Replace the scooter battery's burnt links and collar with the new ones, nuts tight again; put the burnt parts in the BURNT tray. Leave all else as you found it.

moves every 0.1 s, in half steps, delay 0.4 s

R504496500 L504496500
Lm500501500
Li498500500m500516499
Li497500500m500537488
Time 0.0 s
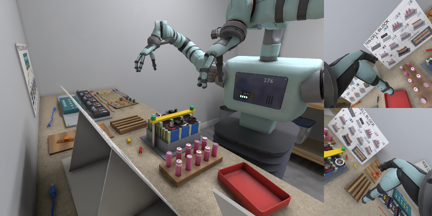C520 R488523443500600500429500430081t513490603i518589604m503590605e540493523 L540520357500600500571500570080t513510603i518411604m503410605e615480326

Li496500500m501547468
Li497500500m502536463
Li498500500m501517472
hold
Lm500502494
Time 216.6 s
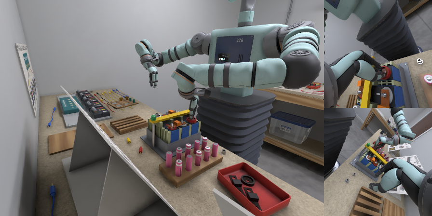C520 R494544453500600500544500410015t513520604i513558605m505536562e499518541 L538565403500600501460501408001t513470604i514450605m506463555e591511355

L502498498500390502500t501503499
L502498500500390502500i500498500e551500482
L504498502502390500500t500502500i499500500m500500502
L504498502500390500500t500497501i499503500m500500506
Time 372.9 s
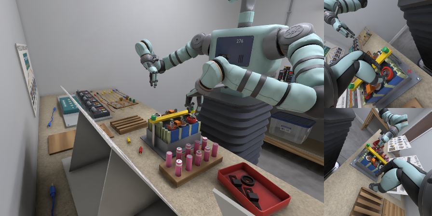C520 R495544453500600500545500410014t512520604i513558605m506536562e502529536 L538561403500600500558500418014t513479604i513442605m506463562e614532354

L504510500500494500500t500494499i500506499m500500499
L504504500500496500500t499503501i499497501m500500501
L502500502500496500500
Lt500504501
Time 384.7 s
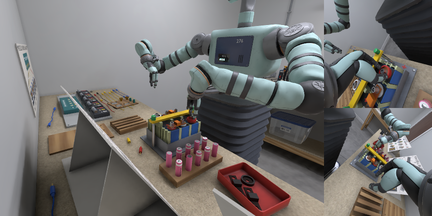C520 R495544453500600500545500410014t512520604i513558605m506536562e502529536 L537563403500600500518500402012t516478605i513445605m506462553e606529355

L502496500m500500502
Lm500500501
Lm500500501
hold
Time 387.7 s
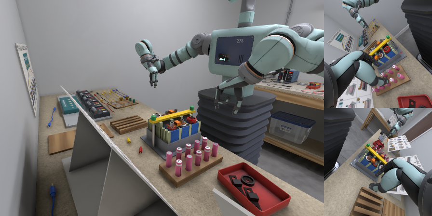C520 R495544453500600500545500410014t512520604i513558605m506536562e502529536 L557544368500600500572500431026t513487605i513434605m505464562e643512342

done
